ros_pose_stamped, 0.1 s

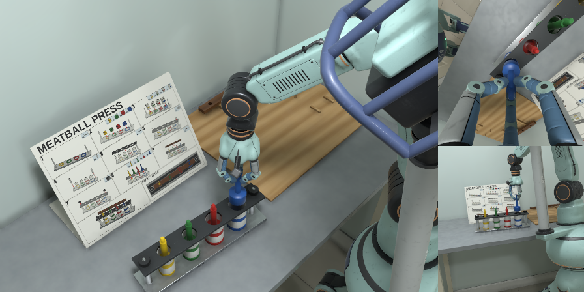R 337 119 205, 0 0 -100, 100 -5 0, 10, tips 0 -13 146, 12 6 146, -11 6 146. Base. Camera -61 787 1128, 39 -57 -73, -83 -56 0
pose: {position: {x: 0.3367, y: 0.1192, z: 0.2053}, orientation: {x: -0.724, y: -0.689, z: -0.001, w: 0.001}}
gripper: {position: 0.0099}
thumb: {thumb_x: 0.0000, thumb_y: -0.0128, thumb_z: 0.1457}
index: {index_x: 0.0119, index_y: 0.0064, index_z: 0.1455}
middle: {middle_x: -0.0109, middle_y: 0.0062, middle_z: 0.1458}
base: {forward: 0.0000, left: 0.0000, turn_left: 0.000}

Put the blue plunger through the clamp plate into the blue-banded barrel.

pose: {position: {x: 0.3381, y: 0.1187, z: 0.1940}, orientation: {x: -0.724, y: -0.689, z: 0.000, w: -0.003}}
gripper: {position: 0.0000}
thumb: {thumb_x: 0.0000, thumb_y: -0.0015, thumb_z: 0.1398}
index: {index_x: -0.0031, index_y: -0.0025, index_z: 0.1365}
middle: {middle_x: 0.0050, middle_y: -0.0028, middle_z: 0.1358}
base: {forward: 0.0000, left: 0.0001, turn_left: 0.000}
